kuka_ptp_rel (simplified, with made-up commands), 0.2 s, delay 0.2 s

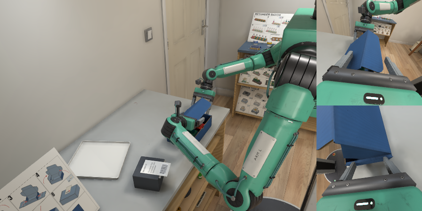R joints 36 43 -59 98 80 -59 130, 528 -130 897, 2 60 -80, 100 -4 -1, 86. L joints 9 22 -20 101 91 -72 108, 488 54 976, -1 -95 -31, -100 1 -2, 100. Torso joints 788. Base. Camera 59 956 1649, 49 -71 -52, -85 -53 -7

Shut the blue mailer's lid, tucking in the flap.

R: GRIP(85.4)
L: GRIP(99.5)
